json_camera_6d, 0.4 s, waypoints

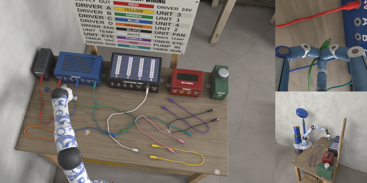R -393 20 1551, -10 0 100, 76 -65 8, 1, tips 0 -10 133, 5 2 130, -7 6 134. Base. Camera 1478, 0 -42 -91
{"arm": {"position": [-0.393, 0.020, 1.551], "rotation": [-0.644, -0.762, -0.058, 0.759, -0.647, 0.076], "gripper": 0.001, "thumb": [0.000, -0.010, 0.133], "index": [0.005, 0.002, 0.130], "middle": [-0.007, 0.006, 0.134]}, "base": [0.000, 0.000, 0.000]}

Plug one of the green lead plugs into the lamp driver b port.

{"arm": {"position": [-0.388, -0.001, 1.560], "rotation": [-0.371, -0.899, -0.233, 0.920, -0.322, -0.222], "gripper": 0.000, "thumb": [0.000, -0.002, 0.127], "index": [-0.003, -0.002, 0.124], "middle": [0.004, -0.002, 0.124]}, "base": [0.000, 0.000, 0.000]}
